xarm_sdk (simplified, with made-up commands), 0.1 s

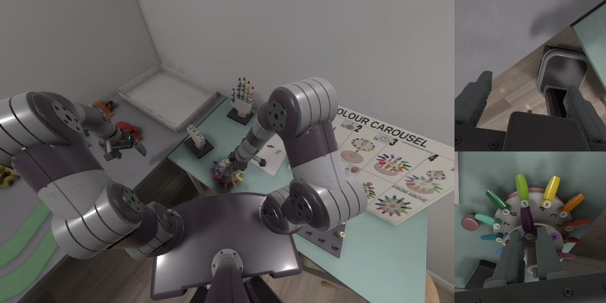R 302 -81 87, 9 25 -96, -97 25 -3, 19. L 379 352 183, 1 0 -100, 0 -100 0, 94. Base. Camera 8 -8 747, 50 -7 -86, -14 -99 0
right.set_servo_cartesian([302.0, -81.2, 87.5, -178.4, 15.2, -103.9])
right.set_gripper_position(174)
left.set_servo_cartesian([378.9, 352.0, 183.0, -179.8, -0.4, 0.0])
left.set_gripper_position(850)
base.move(0.0, 0.0, 0.0)

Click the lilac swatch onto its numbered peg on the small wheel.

right.set_servo_cartesian([304.6, -88.9, 107.8, -178.0, 15.7, -107.8])
left.set_servo_cartesian([379.1, 351.9, 182.7, -179.8, -0.4, 0.0])
